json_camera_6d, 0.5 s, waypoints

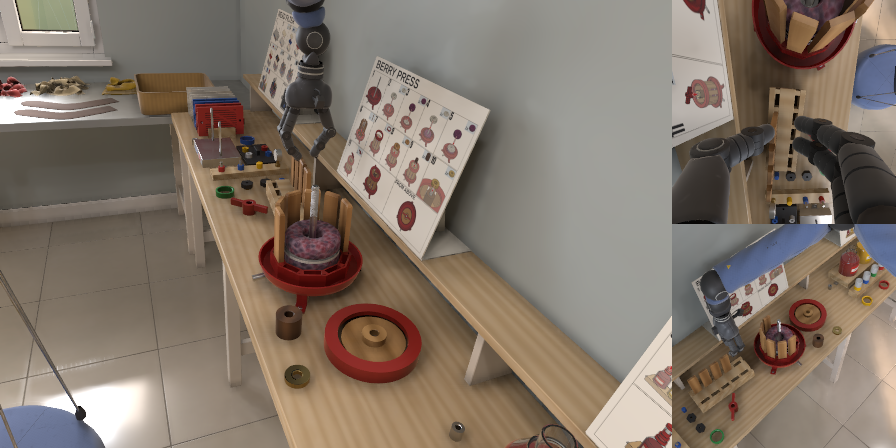R -76 -184 1187, -9 86 49, -95 8 -31, 24, tips 0 -24 176, 15 23 178, -15 23 178. Base. Camera 1452, 8 -86 -50
{"arm": {"position": [-0.076, -0.184, 1.187], "rotation": [0.309, 0.496, -0.811, -0.946, 0.076, -0.315], "gripper": 0.024, "thumb": [0.000, -0.024, 0.176], "index": [0.015, 0.023, 0.178], "middle": [-0.015, 0.023, 0.178]}, "base": [0.000, 0.000, 0.000]}

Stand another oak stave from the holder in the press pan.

{"arm": {"position": [-0.072, -0.180, 1.233], "rotation": [0.292, 0.494, -0.819, -0.953, 0.080, -0.292], "gripper": 0.024, "thumb": [0.000, -0.025, 0.176], "index": [0.015, 0.023, 0.178], "middle": [-0.015, 0.023, 0.178]}, "base": [0.000, 0.000, 0.000]}
